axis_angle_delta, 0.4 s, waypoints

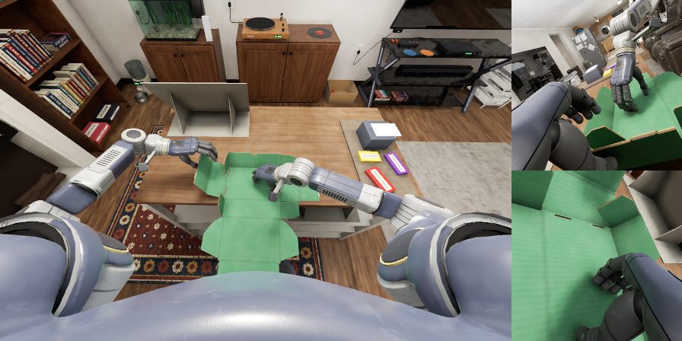R 386 -34 837, 0 0 -100, 61 79 0, 61, tips 15 8 124, 21 84 125, 4 84 125, -13 85 122, -28 87 109. L 433 188 939, -6 -54 -84, -18 83 -53, 62, tips 15 -8 124, 21 -84 125, 4 -85 126, -12 -85 122, -27 -84 111. Base. Head 0 60. Camera 71 1 1484, 51 0 -86, 0 -100 0

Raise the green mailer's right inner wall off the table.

right position: -0.1 -0.2 -0.9; rotation: -0.84 0.54 0.06 0.7; gripper: 5.8; thumb: 0.0 0.3 0.0; index: 0.0 0.0 0.0; middle: 0.0 -0.1 0.1; ring: 0.0 -0.1 0.0; little: 0.0 0.1 0.0
left position: 0.1 -5.8 3.0; rotation: -0.24 0.97 -0.02 5.7; gripper: 5.8; thumb: 0.1 -0.4 0.0; middle: 0.0 0.0 0.0; ring: 0.0 0.0 0.0; little: -0.1 -0.3 -0.1
head: 0.2 -0.1
